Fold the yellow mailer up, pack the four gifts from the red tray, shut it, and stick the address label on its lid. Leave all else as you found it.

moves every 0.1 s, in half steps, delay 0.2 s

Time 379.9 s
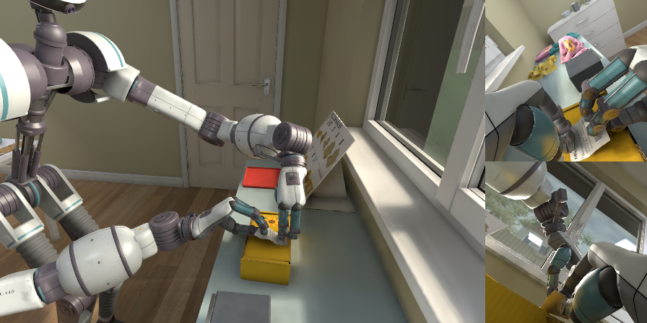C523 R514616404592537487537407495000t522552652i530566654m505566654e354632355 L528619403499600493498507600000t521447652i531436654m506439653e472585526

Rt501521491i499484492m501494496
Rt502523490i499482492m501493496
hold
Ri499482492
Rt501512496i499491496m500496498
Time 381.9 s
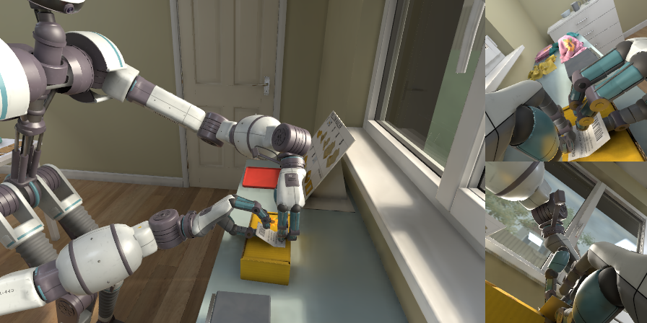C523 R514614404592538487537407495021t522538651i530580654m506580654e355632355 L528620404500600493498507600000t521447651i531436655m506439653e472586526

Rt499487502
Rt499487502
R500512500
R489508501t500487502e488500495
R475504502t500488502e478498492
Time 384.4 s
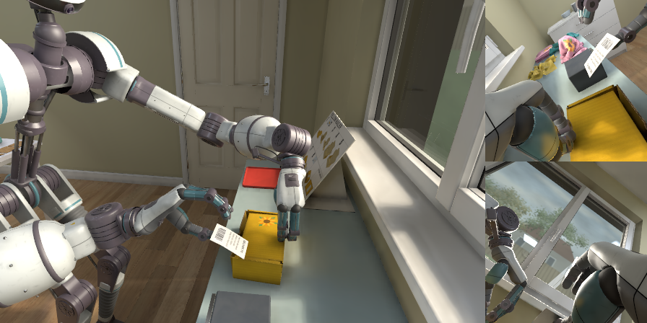C523 R488594380592537487537407495051t522522653i530594654m506594654e331612328 L528620403500600493498507600000t521446651i531435655m506439653e472586526

R503504500
hold
Rt499500500
Rt499499500
R507504504 L502518501
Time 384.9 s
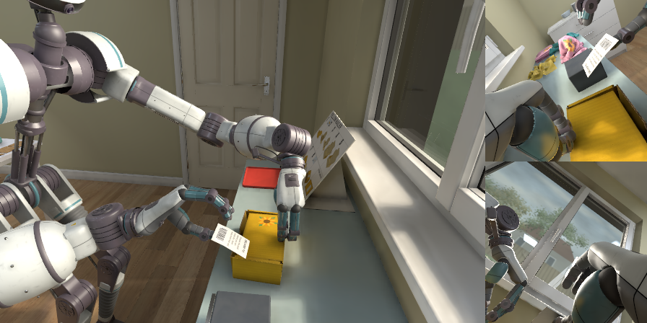C523 R489594380592537487537407495050t522523653i530594654m506594654e331613328 L528620403500600493498507600000t521446651i531435655m506439653e472586526

R534508528 L502500501
R564514555502502501500e571548549 L502478501
R577518574e589558565 L504452501
R573520578500502500500e584552572 L502438501e517468504
R562528582t500499499e574550577 L492460501500494500500
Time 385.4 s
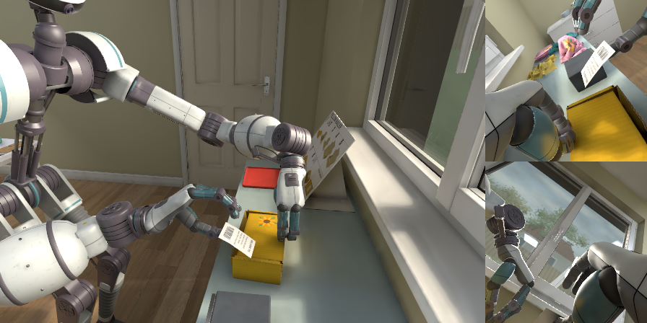C523 R495596385592537486537407495051t521523653i530594654m506594654e338618333 L528618403500600493498507600000t521446651i531436655m506439653e472586526

R554532579500502500500e564542573 L484486500500488500500
R535540555 L483510502500486500500
R518542528t501499500 L486508501500486500500
R502544507 L484508500500486500500
R494538501t501500501 L483508499500486500500
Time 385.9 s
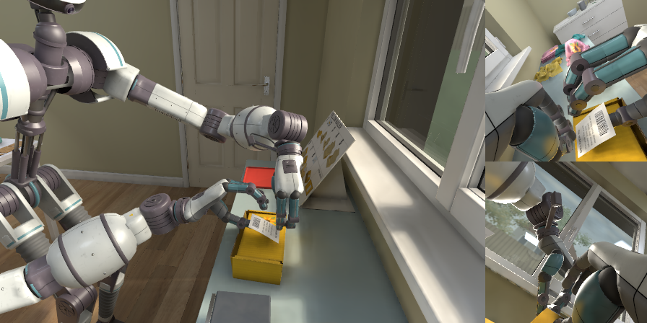C523 R510603403591537485537407494051t521522653i530594654m506594654e356629351 L526611404500600493492507599000t521446651i531436655m506439653e473582528

R496524499
hold
hold
L500502500
hold
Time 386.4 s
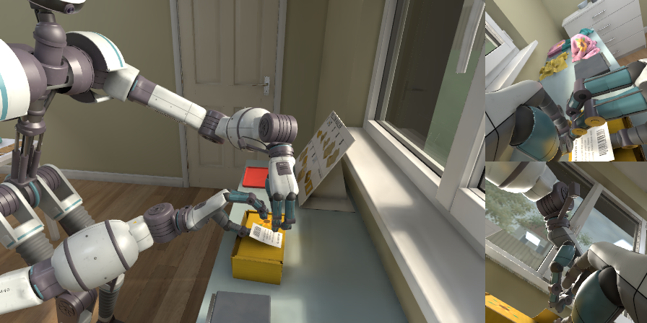C523 R510610404591537485537407494052t522522653i530594654m506594654e353631354 L524612404501600493483507598000t521446651i531436655m506439653e472584531

hold
Rt499501500
R497498500 L500502503
hold
R497498500
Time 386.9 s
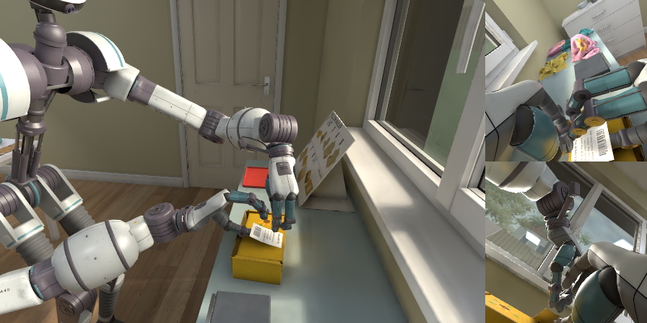C523 R510610404591538485537407494051t522522653i530594654m506594654e353631354 L524612404501600493483507598000t521446651i531436655m506439653e472584531

hold
hold
hold
Rt500499499 L491520495
L484536492
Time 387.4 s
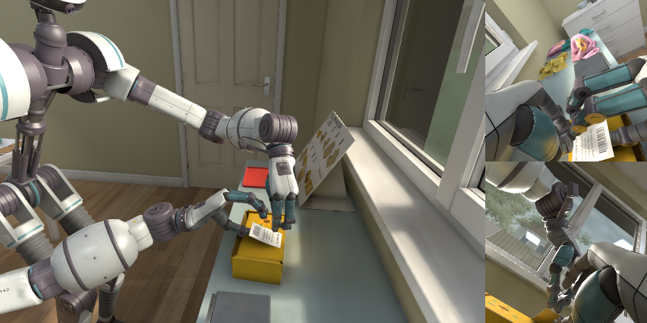C523 R510610404591538485537407494051t521523653i530594654m506594654e353631354 L524612404501600493483507598000t521446651i531436655m506439653e472585531

L482542493
L493530499
L497526500
Rt501500501 L499522502
L497518500
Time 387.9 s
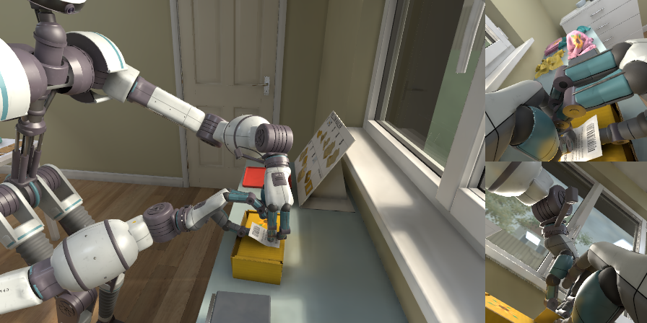C523 R510610404591538485537407494052t521522652i530594654m506594654e353631354 L521619403501600493483507598000t521446651i531436655m506439653e470588531

hold
Rt501501500
Rt501501500
hold
R497500500
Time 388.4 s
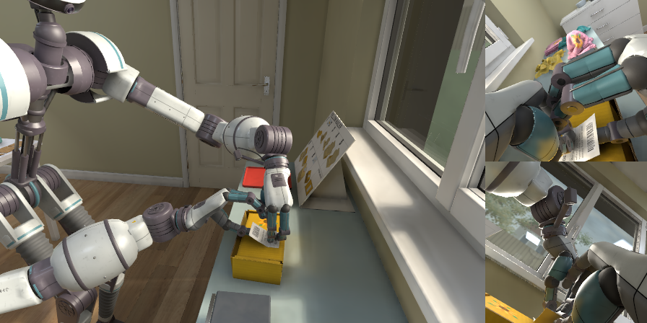C523 R510610405591538485537407494052t521522653i530594654m506594654e353631354 L521620403501600493483507598000t521446651i531436655m506439653e469589531

R489500501
R482498503e486496491
R473496504e483496489
R466492506t500503499
R460492508
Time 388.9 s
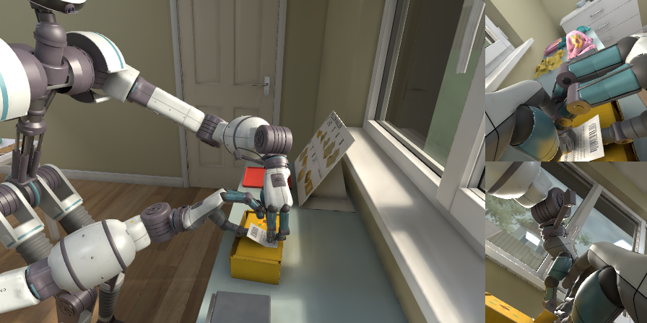C523 R508610405592537485537407494053t522520654i530594654m506594654e352631353 L520620403501600493483507598000t521446651i531436655m506439653e469589531

R464490506
R483498502t499500500
hold
hold
R503502500
